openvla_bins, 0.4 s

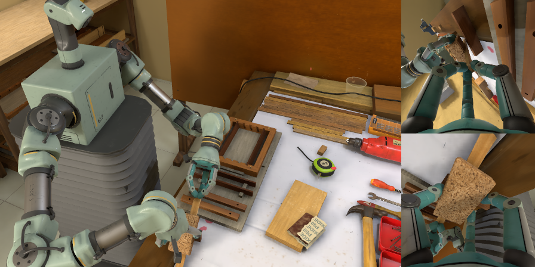R -65 280 978, 14 44 89, -96 -15 23, 56, tips 0 -53 146, 20 19 143, -20 19 143. L -7 186 1039, -24 92 -33, 14 36 92, 2, tips 0 13 147, 6 -4 144, -5 -4 145. Base. Camera 911, -1 -76 -65

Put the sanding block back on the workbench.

127 157 113 128 128 128 74 128 128 128 128 128 128 128 128 128 128 128 128 128 128 128 1 128 129 129 129 127 129 127 127 129 128 128 128
